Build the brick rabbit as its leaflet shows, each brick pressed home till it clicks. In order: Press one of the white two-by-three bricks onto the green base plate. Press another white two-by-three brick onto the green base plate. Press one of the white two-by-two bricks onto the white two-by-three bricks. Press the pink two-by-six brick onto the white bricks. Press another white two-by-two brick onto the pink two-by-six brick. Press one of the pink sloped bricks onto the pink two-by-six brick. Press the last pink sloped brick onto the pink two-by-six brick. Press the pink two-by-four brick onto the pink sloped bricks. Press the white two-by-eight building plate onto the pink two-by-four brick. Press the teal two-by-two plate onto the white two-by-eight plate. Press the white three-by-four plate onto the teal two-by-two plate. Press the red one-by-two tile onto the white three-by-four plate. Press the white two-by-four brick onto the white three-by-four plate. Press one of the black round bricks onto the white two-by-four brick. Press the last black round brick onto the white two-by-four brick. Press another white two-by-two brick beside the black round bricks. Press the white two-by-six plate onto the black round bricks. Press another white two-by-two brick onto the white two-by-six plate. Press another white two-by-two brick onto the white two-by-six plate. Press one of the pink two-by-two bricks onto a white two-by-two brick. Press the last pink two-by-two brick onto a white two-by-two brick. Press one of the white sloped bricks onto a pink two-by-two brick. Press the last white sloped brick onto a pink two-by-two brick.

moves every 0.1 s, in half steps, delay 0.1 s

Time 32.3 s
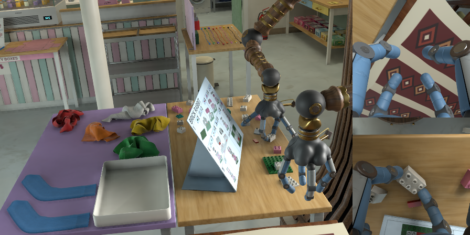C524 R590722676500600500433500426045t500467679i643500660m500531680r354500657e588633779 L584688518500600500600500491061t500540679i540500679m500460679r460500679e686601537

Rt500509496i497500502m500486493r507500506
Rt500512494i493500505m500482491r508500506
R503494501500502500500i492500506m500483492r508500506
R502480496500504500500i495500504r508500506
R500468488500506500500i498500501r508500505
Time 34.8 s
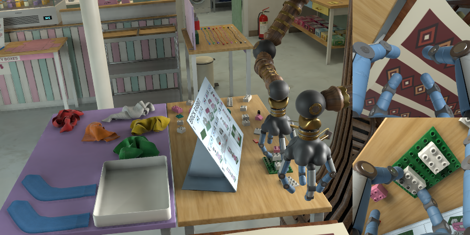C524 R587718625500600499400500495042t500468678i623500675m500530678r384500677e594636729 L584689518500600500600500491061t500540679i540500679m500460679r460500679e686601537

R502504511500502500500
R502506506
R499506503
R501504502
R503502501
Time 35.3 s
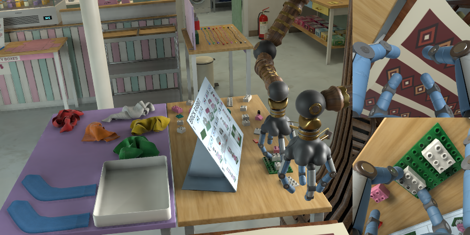C524 R587720627500600499400500496042t500468678i623500675m500530678r384500677e595638731 L584688518500600500600500491061t500540679i540500679m500460679r460500679e686601537

R504502502
R503500505
R503502505
R501502502
R501502502
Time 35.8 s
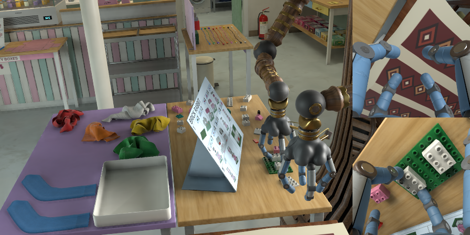C524 R587720627500600499400500496042t500468678i623500675m500530678r384500677e595638731 L584689518500600500600500491061t500540679i540500679m500460679r460500679e686601537

R501504502
hold
hold
R501508502t500515493i507500496m500479490r498500499
R501512502t500524487i508500495m500466480r496500498
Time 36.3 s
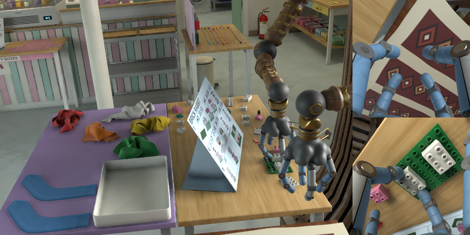C524 R587720627500600499400500496042t500468678i623500675m500529678r384500677e595638731 L584688518500600500600500491061t500540679i540500679m500460679r460500679e686601537

R501516504t500530482m500458472r498500499
R501520504t500530482i504500497
R501520502i501500499m500458472r502500501
R501522502t500529483m500457471
hold
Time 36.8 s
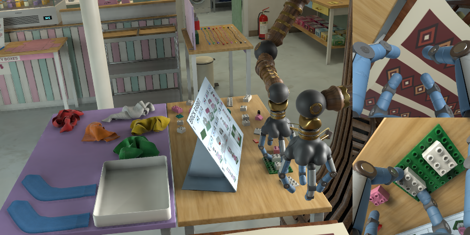C524 R587722627500600499400500496040t500469677i626500673m500529677r383500676e596638731 L585688519500600500600500491061t500540679i540500679m500460679r460500679e686601537

hold
R499508503e497496495
R502498503e493496497
R501498502
hold
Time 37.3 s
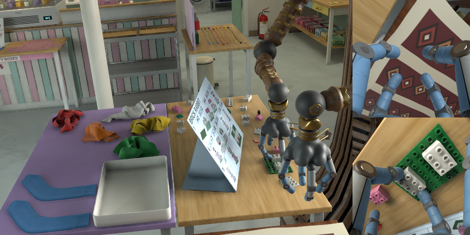C524 R587721627500600499400500496040t500469677i624500674m500529677r384500677e595638731 L584689518500600500600500491061t500540679i540500679m500460679r460500679e686601537

R502498503
hold
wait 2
Rt500516493i502500499m500476488
Rt500500501i501500500m500499500
Rt500499500m500501500
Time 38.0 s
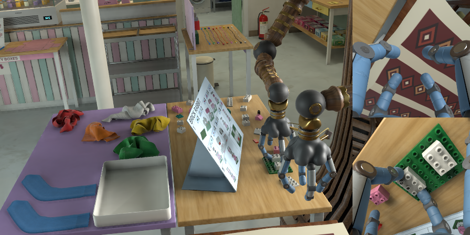C524 R587721627500600499400500496041t500469677i624500674m500529678r384500677e595638731 L584688518500600500600500491061t500540679i540500679m500460679r460500679e686601537

R502496503t500499499
R502484506t500499499i499500501m500501499
R500472512t500498499i500500501m500502499r498500499
R500468533t500493500i510500493m500509500r486500492
R502472558500498500500t500493501m500509501r480500489e498510552
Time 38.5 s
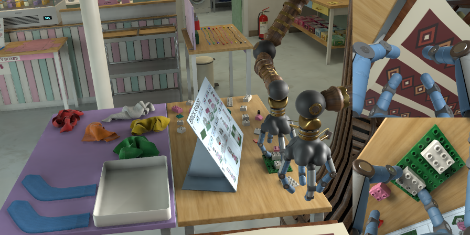C524 R587718628500600499400500496047t500466677i625500674m500532678r383500677e594638732 L584689518500600500600500491061t500540679i540500679m500460679r460500679e686601537

R499484582500496500500t500496501i518500487r480500488e503516574
R492494598t500499501i514500490r485500489e511520586
R488496603503496501500r490500492e513518589
R486496602503496501500i505500496e497500588
R483496602502496499500i505500496r496500497e478480591
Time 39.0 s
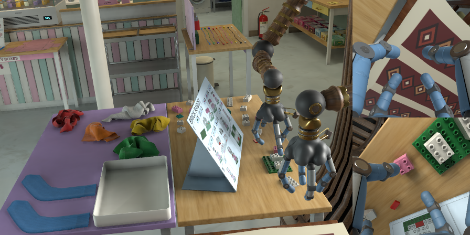C524 R585714650499600498400499493062t500459678i638500664m500541678r358500661e597643755 L584688519500600500600500491061t500540679i540500679m500460679r460500679e686601537

R481494603i506500495e482478590
R483494606503496498500i506500495e499484589
R483494606r498500498e505484588
R481494606503496501500r498500498e505478588
R480494604503496501500e506474587
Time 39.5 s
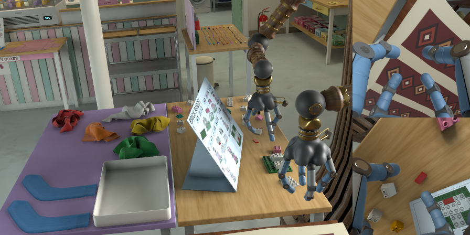C524 R580712678499600498401499490062t500459678i645500658m500541678r356500659e596639782 L584689518500600500600500491061t500540679i540500679m500460679r460500679e686601537

R477494604503496498500e507470584
R475494605503496498500r497500497e513470582
R473494601502496499500e526478576
R473496594502496499500e526478569
R476502580
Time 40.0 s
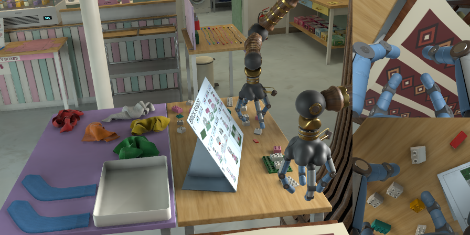C524 R574710705499600499401499486062t500459678i646500658m500541678r356500660e601632807 L584689518500600500600500491061t500540679i540500679m500460679r460500679e686601537

R481506563502498499500
R487510539
R494512520
R498508508
R501502504
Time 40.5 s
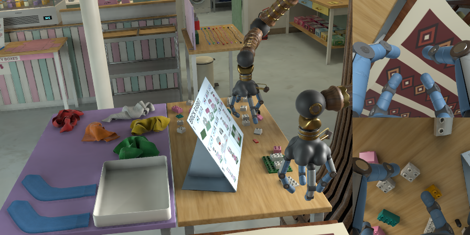C524 R569713720500600499401500484062t500459678i646500658m500541678r356500660e605627817 L584688518500600500600500491061t500540679i540500679m500460679r460500679e686601537

hold
hold
R502514503t500501500m500499500r498500498
R502528503t500504500m500496500
R504534502500498500500
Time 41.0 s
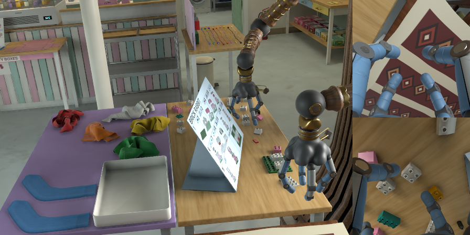C524 R569715720500600500401500484061t500460678i646500658m500540678r357500660e606628817 L584688518500600500600500491061t500540679i540500679m500460679r460500679e686601537

R503532501t500504500m500496500r497500497
R501524502t500504500m500496500
R501516502t500504500m500496500
Rt500504500m500496500
Rt500504500m500496500
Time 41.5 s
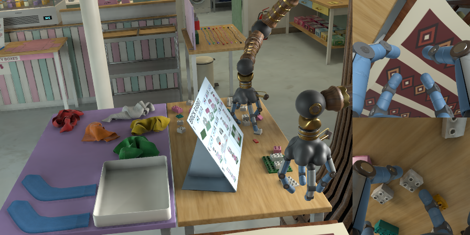C524 R569722720500600500401500483048t500467678i646500658m500534679r358500661e607630815 L584689518500600500600500491061t500540679i540500679m500460679r460500679e686601537

Rt500504500m500496500
R501500502t500504500m500496500
Rt500504500m500496500
Rt500504500m500496500
Rt500504500m500495500
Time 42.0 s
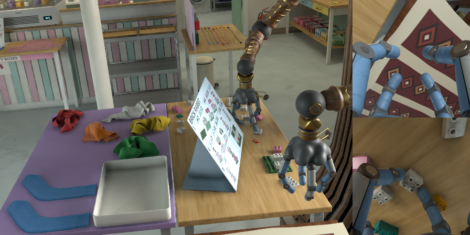C524 R569722720500600500401500483037t500472678i646500658m500529679r358500661e607630815 L584688518500600500600500491061t500540679i540500679m500460679r460500679e686601537

Rt500504500m500495500
Rt500504500m500495500
Rt500501500m500499499
Rt500504498i498500501m500492496r498500498
Rt500509495i494500505m500486492r502500501
